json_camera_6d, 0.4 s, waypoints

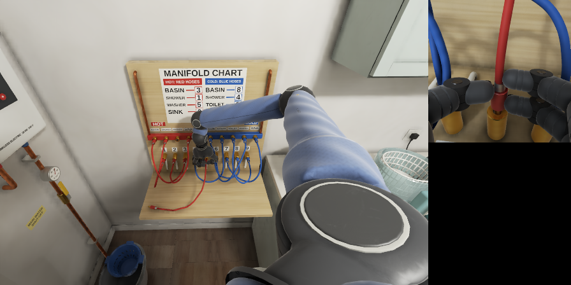R -50 128 1189, 8 58 81, -100 7 4, 9, tips 0 -17 159, 15 12 160, -15 16 161. Base. Head -48 37. Camera 977, 0 -80 -60
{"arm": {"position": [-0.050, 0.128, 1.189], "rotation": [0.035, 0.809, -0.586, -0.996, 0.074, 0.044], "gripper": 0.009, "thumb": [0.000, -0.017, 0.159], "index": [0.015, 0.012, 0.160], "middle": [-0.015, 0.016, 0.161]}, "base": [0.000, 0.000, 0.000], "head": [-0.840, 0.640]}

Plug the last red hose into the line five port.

{"arm": {"position": [-0.050, 0.125, 1.192], "rotation": [0.036, 0.809, -0.587, -0.996, 0.075, 0.041], "gripper": 0.000, "thumb": [0.000, -0.002, 0.150], "index": [0.015, 0.000, 0.154], "middle": [-0.015, 0.002, 0.154]}, "base": [0.000, 0.000, 0.000], "head": [-0.840, 0.640]}
